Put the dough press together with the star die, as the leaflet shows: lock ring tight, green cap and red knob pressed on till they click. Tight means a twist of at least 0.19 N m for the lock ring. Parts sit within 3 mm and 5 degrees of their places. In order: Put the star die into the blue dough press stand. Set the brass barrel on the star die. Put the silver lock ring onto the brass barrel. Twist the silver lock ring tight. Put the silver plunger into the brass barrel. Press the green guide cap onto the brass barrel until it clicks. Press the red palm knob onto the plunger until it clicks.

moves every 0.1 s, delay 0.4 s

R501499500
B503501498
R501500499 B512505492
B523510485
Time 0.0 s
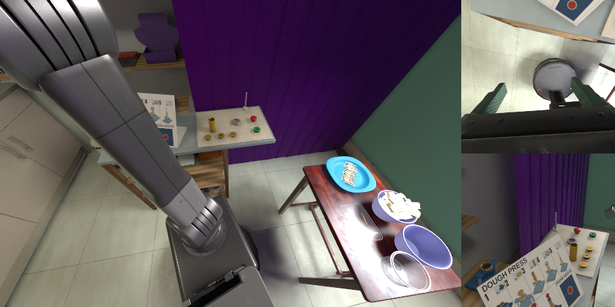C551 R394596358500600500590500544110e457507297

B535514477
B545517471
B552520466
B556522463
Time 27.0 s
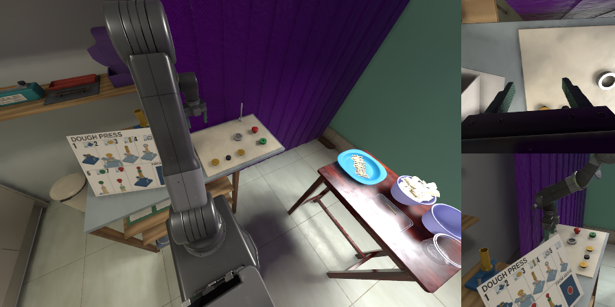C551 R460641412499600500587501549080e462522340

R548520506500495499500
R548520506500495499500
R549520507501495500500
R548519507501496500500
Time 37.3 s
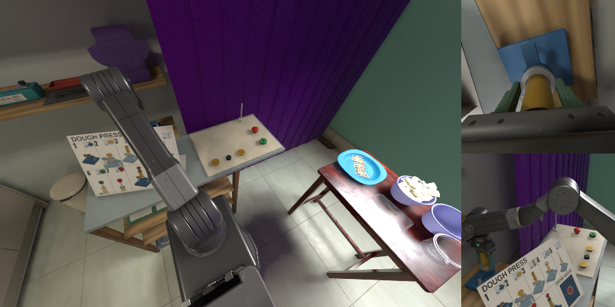C551 R374649427500600500495500600059e418557353

R502500500501552500500
R502500500501552500500
R502500500500552500500
R502500500500551500500
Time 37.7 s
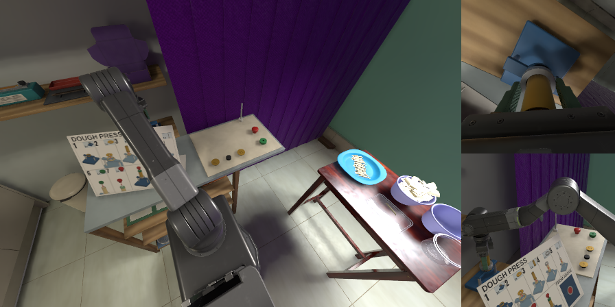C551 R374649427500600500567500574059e418557353

R502500500500551500500
R502500500500552500500
R502500500500552500500
R502500500500552500500
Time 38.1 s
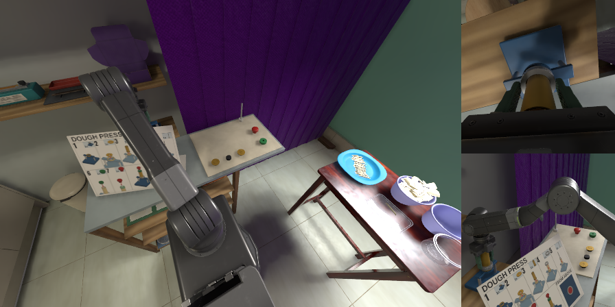C551 R374649427500600500600500506059e418556352

R502500500500552500500
R502500500500552500500
R502500500500552500500
R502500500500552500500
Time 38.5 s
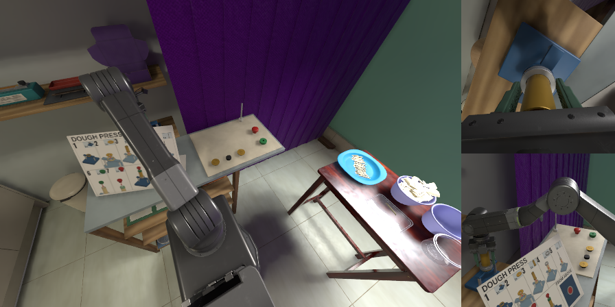C551 R374649427500600500576500435059e418557352

R503500500500552500500
R503500500500552500500
R503500500500548500500
R502500500500530500500
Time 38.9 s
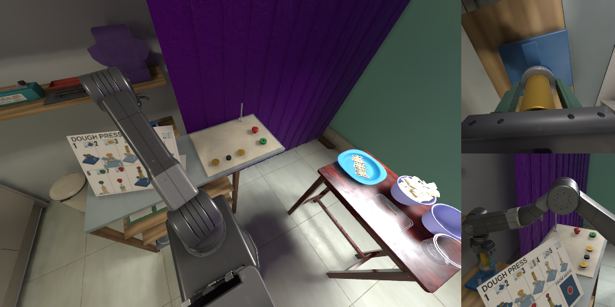C551 R374649427500600500509500400059e418557352

R502500500500511500500
R502500500500502500500
hold
R502500500500500500510
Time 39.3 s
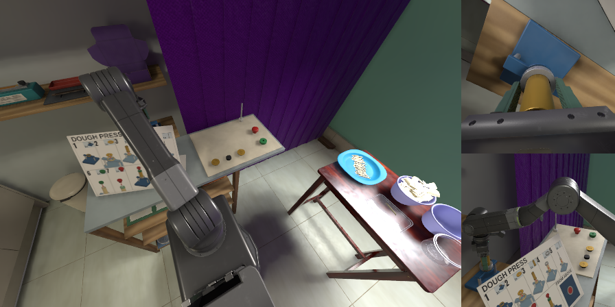C551 R374649427500600500441500419059e418557352

hold
hold
hold
hold
hold
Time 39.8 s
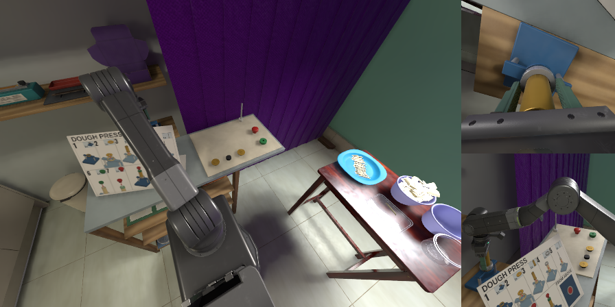C551 R374649428500600500437500422059e418557352

hold
R501499499
R501499499500496500500
R501498499500476500500
R501498499500456500500
R501498499500446500500
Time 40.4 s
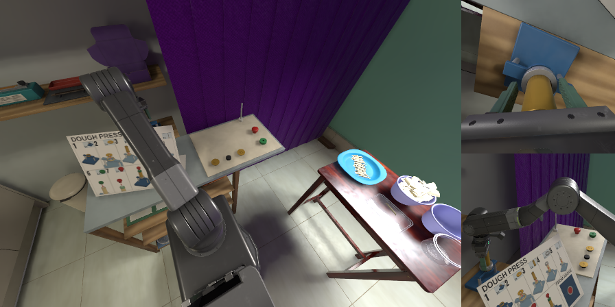C551 R374649428500600500437500422069e418557352

R501499499500444500500
R501499499500444500500
R501499499500444500500
R501499500500444500500
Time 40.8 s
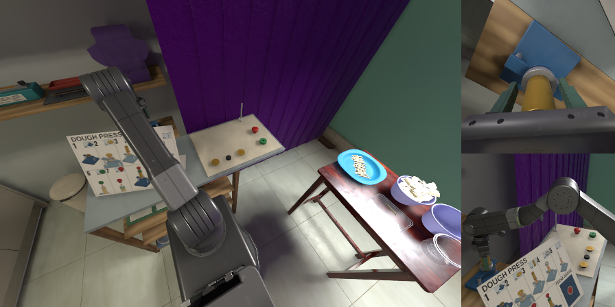C551 R374649427500600500477500403069e418557352

R501499500500444500500
R501499499500444500500
R501499499500444500500
R501499499500444500500
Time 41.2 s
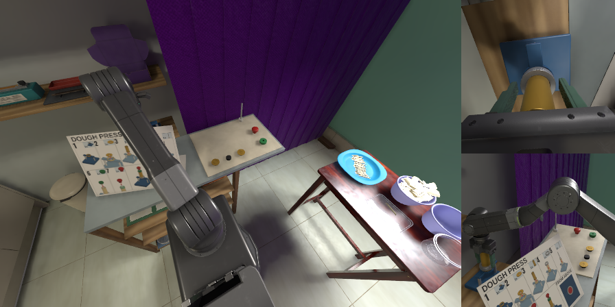C551 R374649427500600500557500418069e418557352

R501500499500444500500
R501499499500444500500
R501499500500444500500
R501499500500444500500
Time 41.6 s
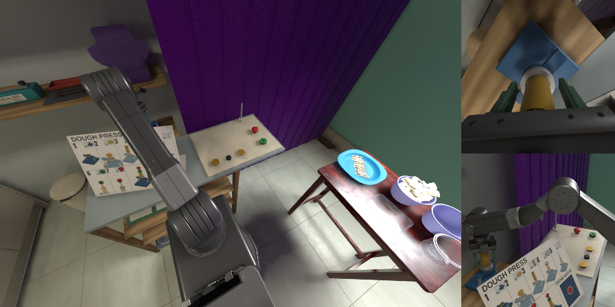C551 R374649427500600500599500487069e418557352

R501500499500444500500
R501499499500444500500
R501499499500444500500
R501499500500444500500
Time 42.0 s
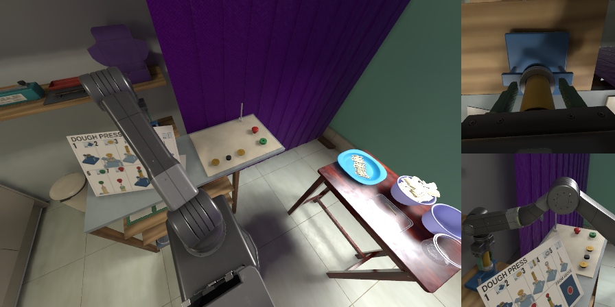C551 R374649428500600500576500565069e418557352

R501499499500444500500
R501499499500444500500
R501499499501444500500
R501499500501444500500
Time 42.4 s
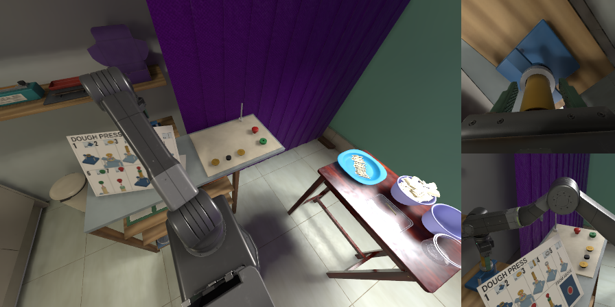C551 R374649427500600500502500600069e418557352

R501499500500448500500
R501499499500467500500
hold
hold
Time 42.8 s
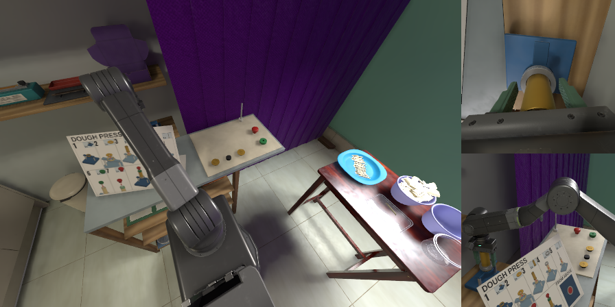C551 R374649427500600500427500568069e418556352

R501499500500500500460
R501499500500500500460
R501499500500500500460
R501499499500500500460
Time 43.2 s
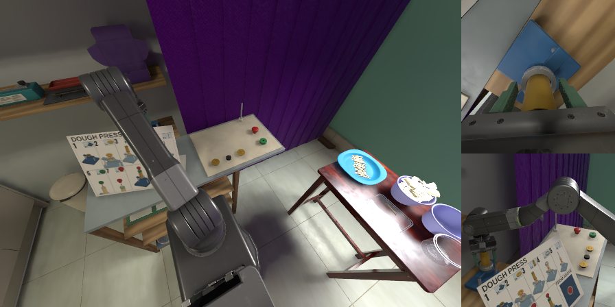C551 R374649427500600500406500535069e418556352

R502499499500500500490
R502499499500500500490
R502499499500504500490
R502500499500524500500
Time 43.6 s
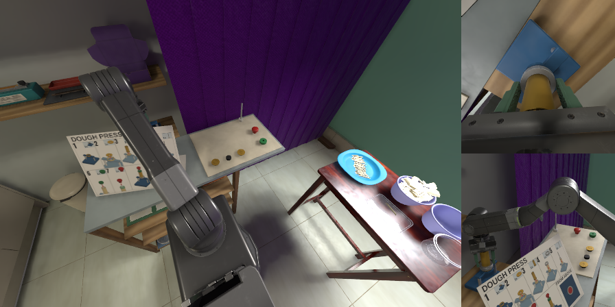C551 R374649427500600501406500534059e418556352

R502500499500545500500
R501500499500554500500
R501500499500556501500
R501500499500556501500
R501500499500556501500
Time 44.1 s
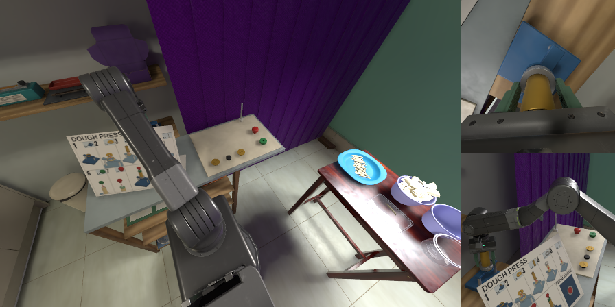C551 R374649428500600501423500564059e418557352

R501500500500556500500
R501500500500556500500
R501500500500556500500
R501500500500556500500
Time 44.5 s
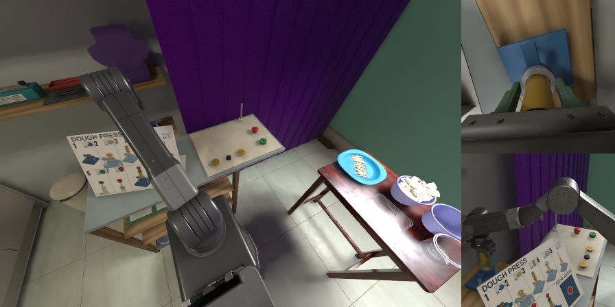C551 R374649427500600500485500599059e418557352

R501500500500556500500
R501500501500556500500
R501500501500557500500
R501500501501557500500
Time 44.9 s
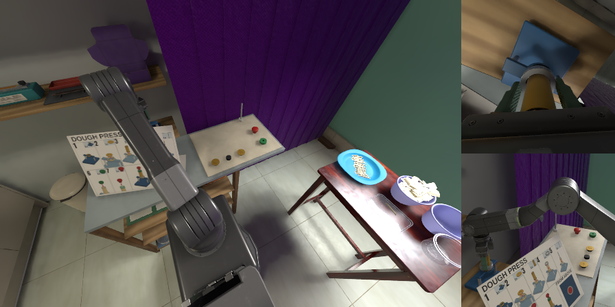C551 R374649427500600500563500577059e418557353

R502500501501556500500
R502500501501556500500
R502500501501556500500
R502500501501556500500
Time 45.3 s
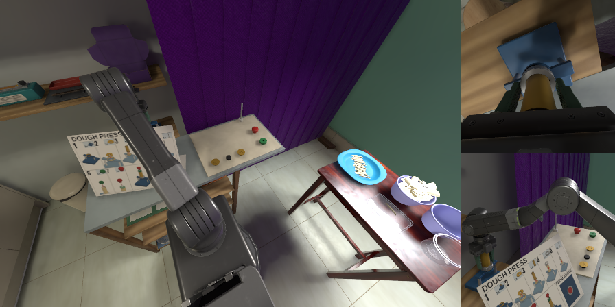C551 R374649427500600500600500504059e418557353

R503500501501556500500
R503500501501556500500
R503500500500556500500
R503500500500556500500
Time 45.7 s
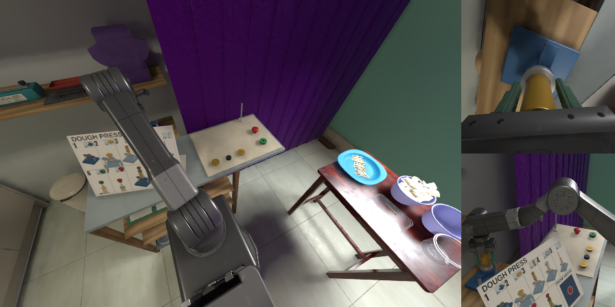C551 R374649427500600500562500422059e418557353

R503500500500556500500
R503500500500553500500
R503500500500533500500
R503500499500512500500
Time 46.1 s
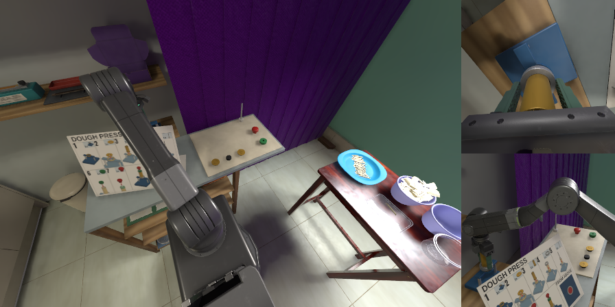C551 R374649427500600500484500401059e418557352

hold
hold
R503500499500499499510
hold
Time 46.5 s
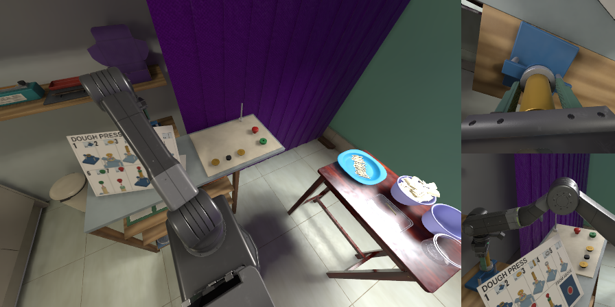C551 R374649427499600500438500422059e418557352

hold
R502500500500500500500
R501499500500496500500
R501499499500476500500
R501498499500456500500
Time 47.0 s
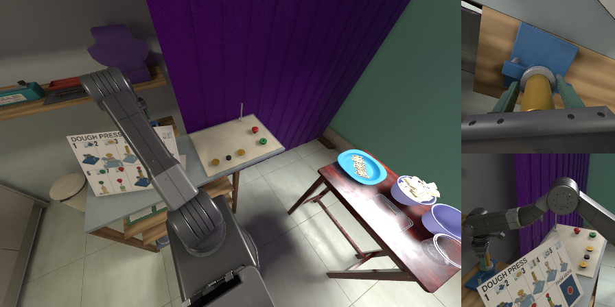C551 R374650427500600500438500422069e418557352

R501498499500446500500
R501498499500444500500
R501499499500444500500
R501499500500444500500
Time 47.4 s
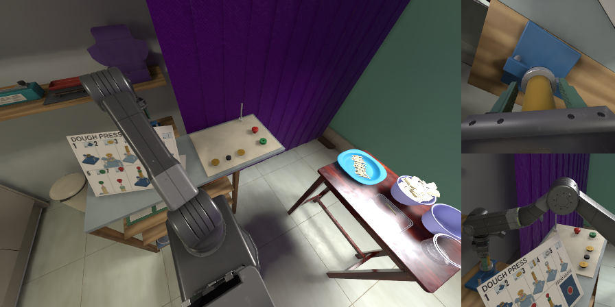C551 R374650427500600500458500409069e418557352

R501499500500444500500
R501499499500444500500
R501499499500444500500
R501499499500444500500
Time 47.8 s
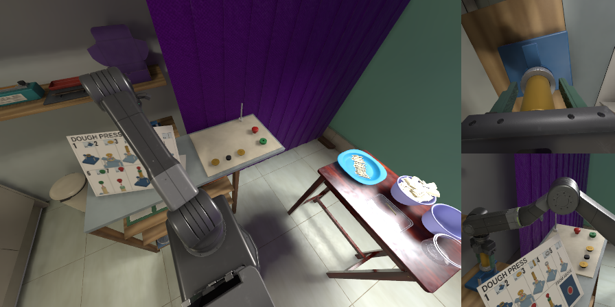C551 R374649427500600500548500412069e418557352

R501499500500444500500
R501499500500444500500
R501500499500444500500
R501500499500444500500
